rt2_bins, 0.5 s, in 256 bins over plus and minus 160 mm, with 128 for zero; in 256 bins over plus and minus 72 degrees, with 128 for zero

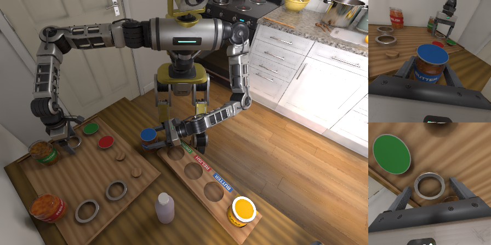R 365 -506 25, 0 0 -100, 95 30 0, 98. L 391 -165 62, 10 -96 -26, -99 -11 0, 69. Base. Camera 828 -77 674, -65 8 -76, 7 100 4

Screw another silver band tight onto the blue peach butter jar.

0 128 128 128 128 128 128 100 128 128 128 128 128 128 114 128 128 128
